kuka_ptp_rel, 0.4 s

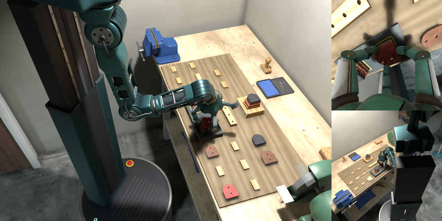R joints -21 1 117 30 -91 137, 371 169 907, 0 0 -100, -32 -95 0, 53, tips 0 -35 152, 30 17 152, -30 17 152. Torso joints 750. Base. Camera 550 -613 1870, -28 60 -75, 91 41 -1

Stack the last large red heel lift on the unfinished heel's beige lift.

PTP_REL {A1 -0.03, A2 -0.08, A3 -0.05, A4 -0.01, A5 0.13, A6 -0.04}
GRIP(60.3)
SET_thumb({thumb_x 0.0, thumb_y -4.5, thumb_z 0.3})
SET_index({index_x 4.1, index_y 3.2, index_z 0.3})
SET_middle({middle_x -4.0, middle_y 3.2, middle_z 0.3})
